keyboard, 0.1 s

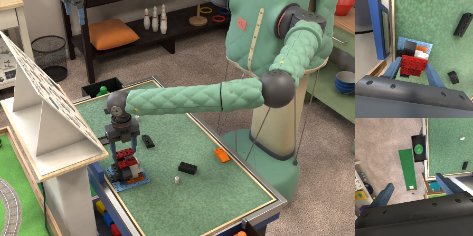R -422 828 1762, 0 100 0, 60 0 -80, 110. L -182 1079 1200, 0 100 0, 91 0 42, 63. Base. Camera 1198, 0 61 79, 100 -1 0

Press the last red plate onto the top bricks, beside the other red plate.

L> f3 s1 x10
